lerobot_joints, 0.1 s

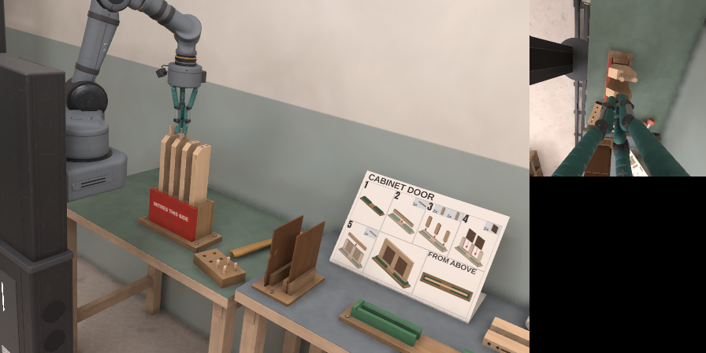R joints -53 75 6 112 -20 71 -4, 423 16 1072, 1 0 -100, 61 79 0, 8. Torso joints 791. Base. Camera -655 -1073 1503, 77 54 -34, 60 -79 12
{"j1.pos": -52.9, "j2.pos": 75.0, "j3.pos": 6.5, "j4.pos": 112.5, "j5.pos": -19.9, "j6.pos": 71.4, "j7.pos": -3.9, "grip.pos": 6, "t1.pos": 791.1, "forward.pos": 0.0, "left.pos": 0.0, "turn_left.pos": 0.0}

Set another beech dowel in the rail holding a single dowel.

{"j1.pos": -53.2, "j2.pos": 75.3, "j3.pos": 7.1, "j4.pos": 113.2, "j5.pos": -19.3, "j6.pos": 69.5, "j7.pos": -3.0, "grip.pos": 4, "t1.pos": 791.1, "forward.pos": 0.0, "left.pos": 0.1, "turn_left.pos": 0.0}
